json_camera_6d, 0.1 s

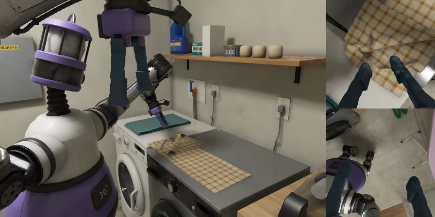R -50 -30 398, 4 96 26, -26 26 -93, 100. L 11 95 1404, 48 86 16, -15 26 -95, 35. Camera 582, -3 -96 -26
{"right": {"position": [-0.050, -0.030, 0.398], "rotation": [0.965, 0.036, -0.260, -0.260, 0.263, -0.929], "gripper": 0.100}, "left": {"position": [0.011, 0.095, 1.404], "rotation": [0.863, -0.437, -0.255, -0.150, 0.260, -0.954], "gripper": 0.035}}

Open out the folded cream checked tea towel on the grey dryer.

{"right": {"position": [-0.051, -0.031, 0.398], "rotation": [0.965, 0.036, -0.260, -0.260, 0.263, -0.929], "gripper": 0.100}, "left": {"position": [0.057, 0.096, 1.396], "rotation": [0.897, -0.366, -0.250, -0.158, 0.262, -0.952], "gripper": 0.038}}
